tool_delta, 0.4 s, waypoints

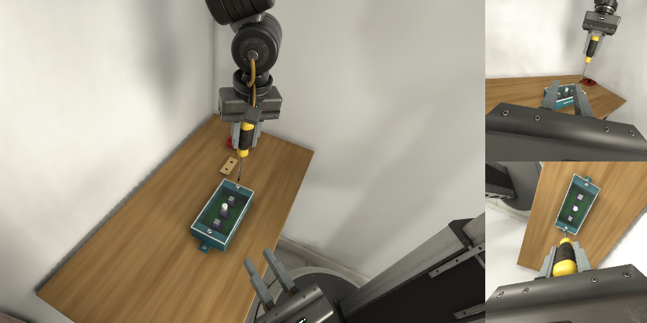R 39 369 402, 0 100 0, -98 0 -21, 29. L 71 430 168, -48 0 88, 88 0 48, 28. Camera 1326, 7 73 68, 100 -10 0

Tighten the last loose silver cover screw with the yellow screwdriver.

R500501506500500502471 L499499500500500499500
